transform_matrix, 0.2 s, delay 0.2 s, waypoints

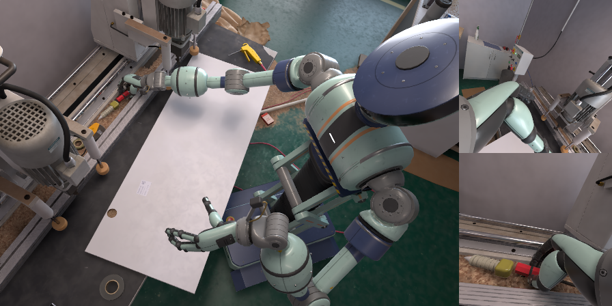R 646 -637 21, 46 2 -89, 47 -85 23, 16, tips 15 31 124, 23 62 126, 6 62 125, -10 44 55. L 565 92 440, 37 -78 -50, -89 -44 4, 96, tips 15 12 123, 21 -106 124, 4 -106 125, -13 -107 122. Camera 642 314 1238, -26 -40 -88, -94 32 13
right matrix: 0.750 0.475 0.460 0.646 0.526 -0.850 0.020 -0.637 0.401 0.227 -0.888 0.021; gripper: 0.016; thumb: 0.015 0.031 0.124; index: 0.023 0.062 0.126; middle: 0.006 0.062 0.125; ring: -0.010 0.044 0.055
left matrix: 0.253 -0.895 0.368 0.565 -0.437 -0.445 -0.782 0.092 0.863 0.037 -0.504 0.440; gripper: 0.096; thumb: 0.015 0.012 0.123; index: 0.021 -0.106 0.124; middle: 0.004 -0.106 0.125; ring: -0.013 -0.107 0.122

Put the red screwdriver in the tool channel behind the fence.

right matrix: 0.751 0.469 0.465 0.645 0.524 -0.852 0.012 -0.637 0.402 0.235 -0.885 0.021; gripper: 0.017; thumb: 0.015 0.030 0.124; index: 0.023 0.063 0.126; middle: 0.006 0.063 0.125; ring: -0.010 0.043 0.056
left matrix: 0.252 -0.895 0.368 0.565 -0.437 -0.445 -0.782 0.093 0.863 0.036 -0.503 0.440
